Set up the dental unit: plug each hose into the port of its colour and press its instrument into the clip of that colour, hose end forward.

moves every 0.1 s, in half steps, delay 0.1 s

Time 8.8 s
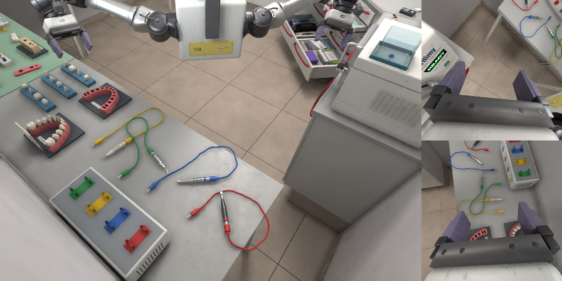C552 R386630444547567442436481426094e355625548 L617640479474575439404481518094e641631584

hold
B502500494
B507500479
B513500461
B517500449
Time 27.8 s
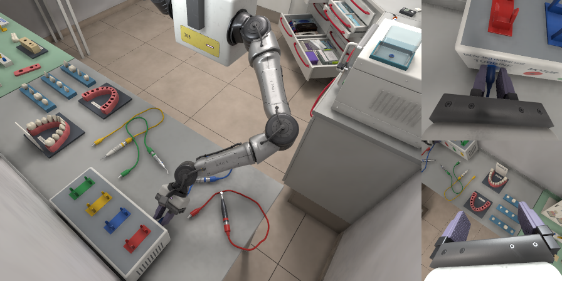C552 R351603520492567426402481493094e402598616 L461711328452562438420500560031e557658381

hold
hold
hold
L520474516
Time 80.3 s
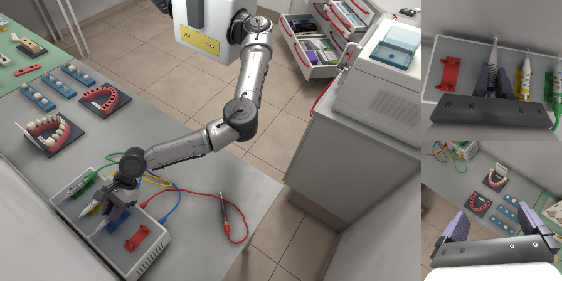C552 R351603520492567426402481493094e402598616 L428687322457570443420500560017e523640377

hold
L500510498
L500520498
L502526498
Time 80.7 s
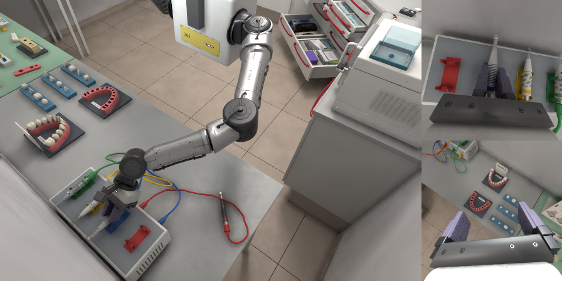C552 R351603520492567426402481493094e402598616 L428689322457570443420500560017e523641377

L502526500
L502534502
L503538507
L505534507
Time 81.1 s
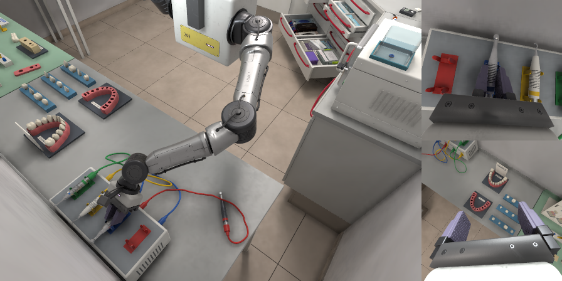C552 R351603520492566426402481493094e402598616 L428693322456569443420500560017e523644378

L507540507
hold
hold
L503522505
L500506500
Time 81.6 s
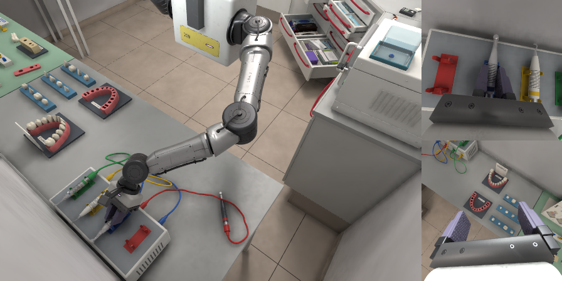C552 R350603520492566426402481493094e402598616 L428693322456569442420500561017e524644378

L500500500
L500498500502500498516
L500498500
hold
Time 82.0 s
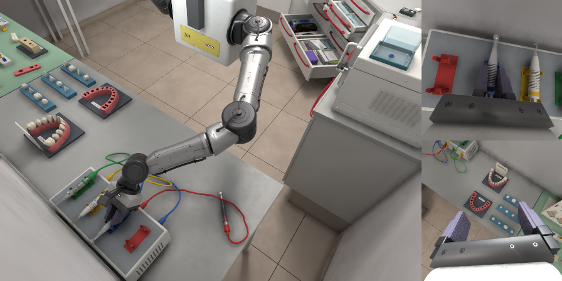C552 R351603520492567426402481493094e402598616 L428693321456569443421500561017e523644378

hold
hold
hold
hold
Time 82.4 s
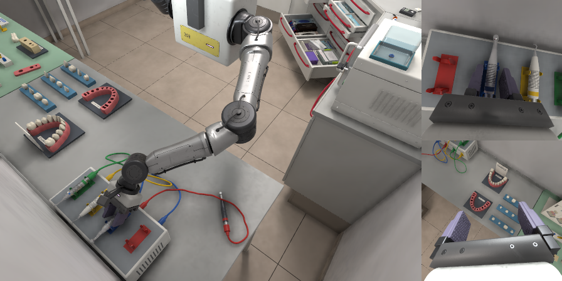C552 R351603520492567426402481493094e402598616 L428693321456570443420500561033e523644378

hold
L516468513
L534440524500504500500
L555444522500522498500e582460482
L568470516503544496516e598466486
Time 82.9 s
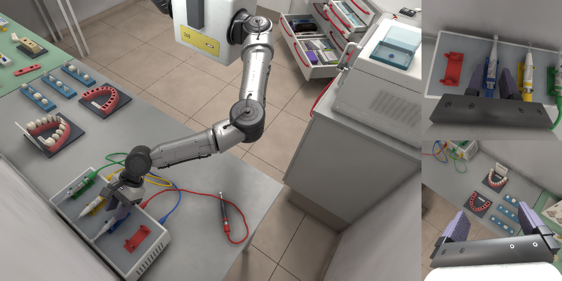C552 R351603520492566426402481493094e402598616 L434684325453570446424500565033e533639375

L577488513505558495500
L581496512505562495500
L580498510503562496500
L578500509503560496500
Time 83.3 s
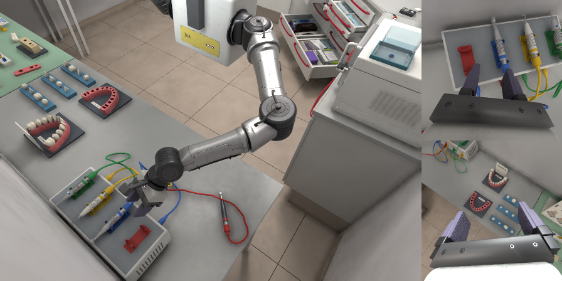C552 R351603520492566426402481493094e402598616 L450683328438573471457500590049e552635375

L580500510503560494500
L581500510503562494500
L581500510501564496500
L583502510499564496500
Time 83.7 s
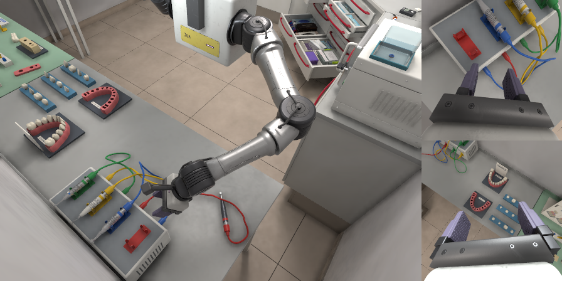C552 R351603520492566426402481493094e402598616 L467683330435576500500500600049e563638377

L586502509499562494500
L586502509499562494500
L584506508499562494500
L584514508497562493500
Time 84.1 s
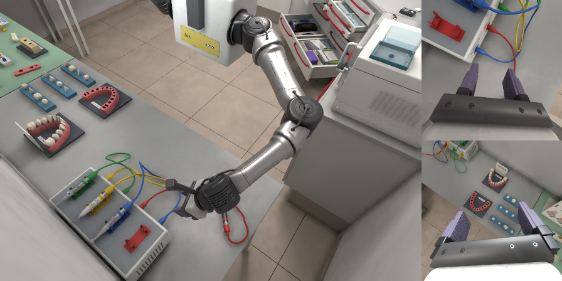C552 R351603520492566426402481493094e402598616 L485683331444578527543500590049e567639378

L582526508497562495500
L580536508497562495500
L574548507495562493500
L566556505495562493500
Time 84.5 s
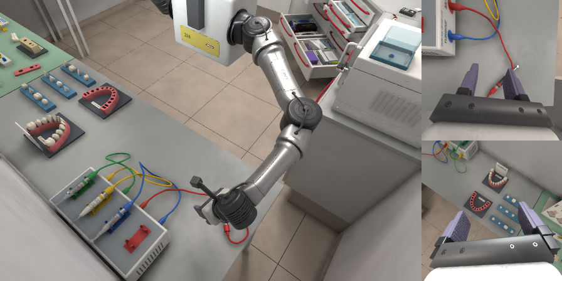C552 R351603520492567426402481493094e402598616 L502690333462580546577500563049e566641378

L558566504495562495500
L550570503494562497500
L542568501494556497500
L534558502494548497500
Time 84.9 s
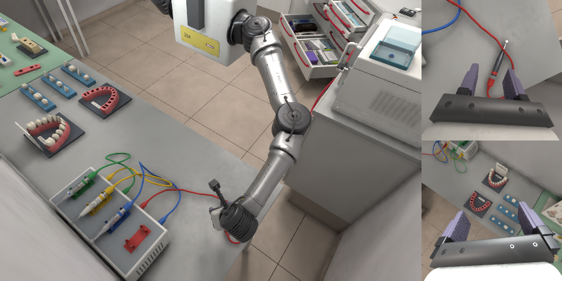C552 R351603520492567426402481493094e402598616 L512703334485583554597500526049e559645377

L520536501496530497500
L508514499
hold
hold
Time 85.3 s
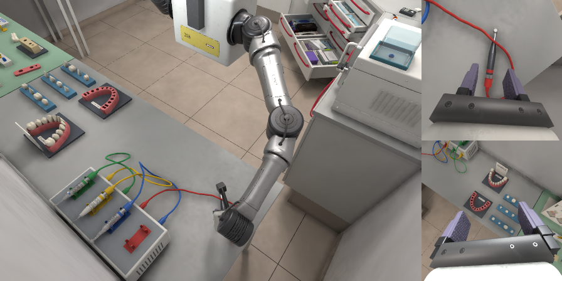C552 R351603520492567426402481493094e402598616 L515708334493584555599500512049e557647377

L497526516498498500484e512504502
L497552530e519514507
L498558532500498500500e517520509
L498544522e509518508
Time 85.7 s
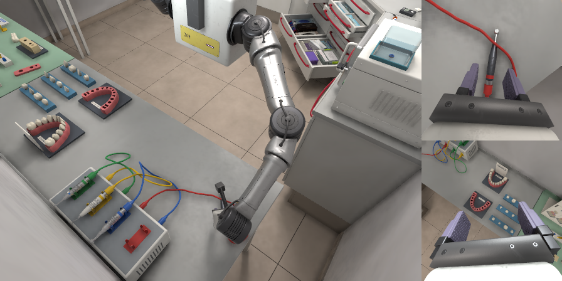C552 R351603520492567426402481493094e402598616 L515716338493584554599499513041e559649378

L498532512e501514504
L501526506
L501518504
hold
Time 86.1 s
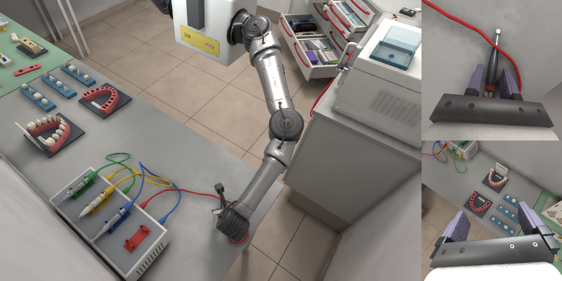C552 R351603520492567426402481493094e402598616 L515721340493584554599500514033e559652379

hold
L498500498500500500466
hold
L500500500
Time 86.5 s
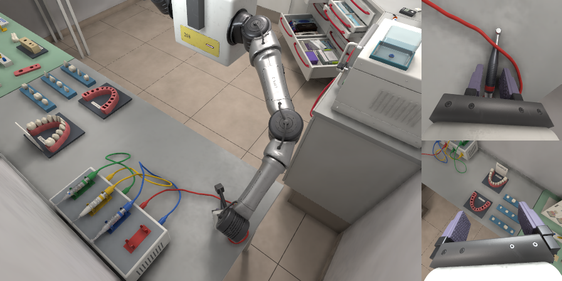C552 R351603520492567426402481493094e402598616 L514722340493584554599500514033e559652379

hold
hold
hold
hold
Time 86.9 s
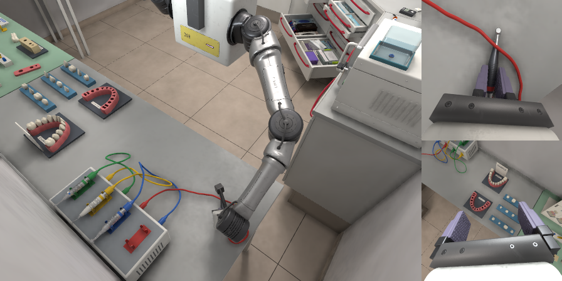C552 R351603520492567426402481493094e402598616 L514722340493584554599500514017e559652379

hold
L505498481500494500500
L509496461498486500500
L512494443498480500500
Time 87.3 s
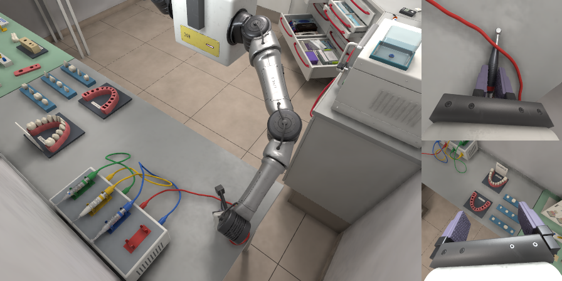C552 R351603520492567426402481493094e402598616 L515721336490584553598500518017e556653379

L515494438496474499500
L514492442496466499500
L513490445494460499500
L509486457494454497500
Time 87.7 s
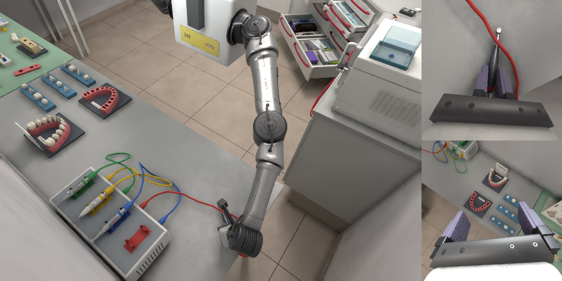C552 R351603520492567426402481493094e402598616 L518720324479585548591500541016e544654378

L505482472496452497500
L504484487498464500500
L505492495498482500500
hold
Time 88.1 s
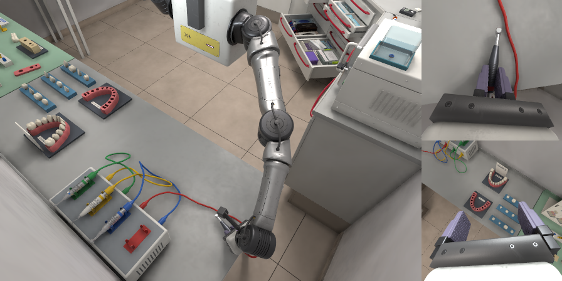C552 R351603520493567426402481493094e402598616 L520717320469587539578500562016e552652378

hold
hold
hold
hold
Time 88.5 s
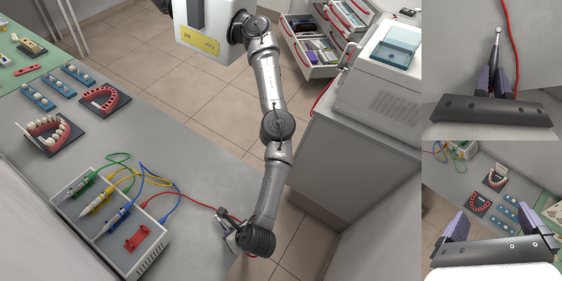C552 R351603520492567426402481493094e402598616 L519717320469587539578500562015e552652378

L502500498
hold
hold
hold
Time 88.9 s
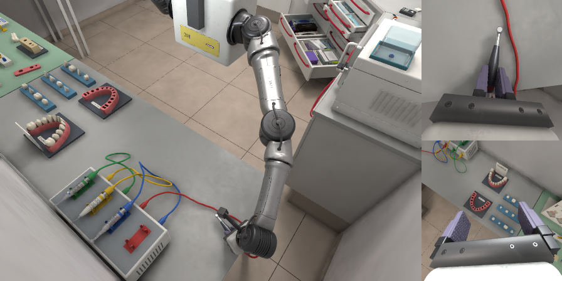C552 R351603520492567426402481493094e402598616 L519717320469587539578500562017e552652378

L492462501
L482428501500494500500
L466418496500474500500
L450430497502452502500
L435440499502440502500
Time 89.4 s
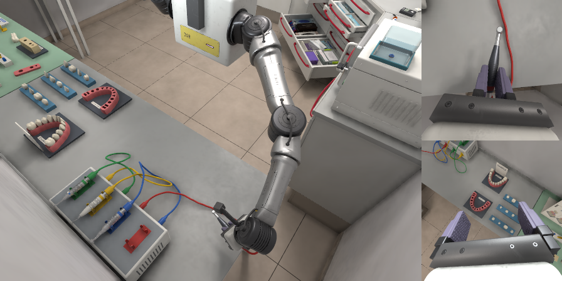C552 R351603520493566426402481493094e402598616 L514704320465587535570500571017e562645378

L433448499502438502500
L432448496502438502500
L432448496502438502500
L430452496500438502500e514472500
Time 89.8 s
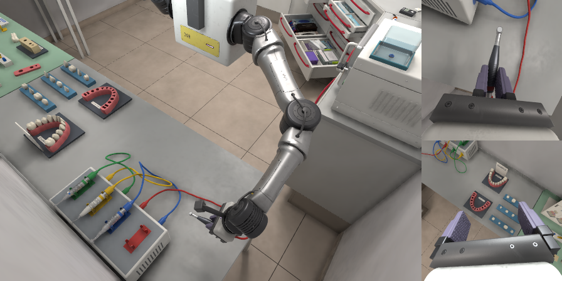C552 R351603520492567426402481493094e402598616 L500693320452586517533500594017e568640378

L428456496499438504500e506472499
L426464495499438504500
L423472497500438502500
L419480496500438502500
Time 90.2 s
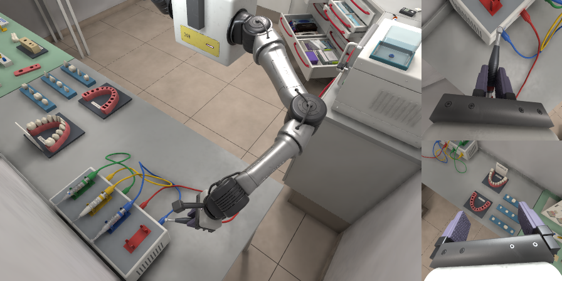C552 R351603520492567426402481493094e402598616 L485685319448585494489500599017e567635377

L419486496500438502500
L419494498500436502500
L419500496500436502500
L422504493500438502500
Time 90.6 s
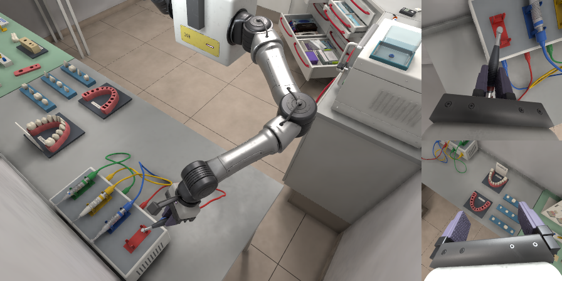C552 R351603520492567426402481493094e402598616 L470683318454585474452501588017e559633375

L427506487500442502500
L435510479500460502500
L442516470500478500500
L452520459500490500500
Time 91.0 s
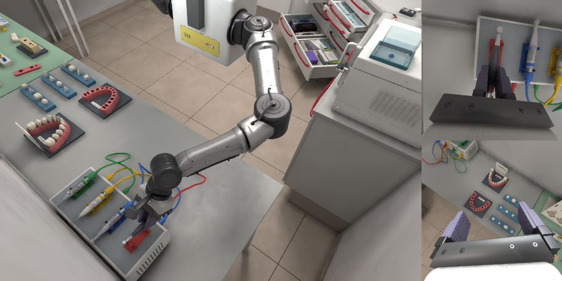C552 R351603520492567426402481493094e402598616 L453684315466584458422500562017e537634374

L461520457
L478514472
L493506491
hold
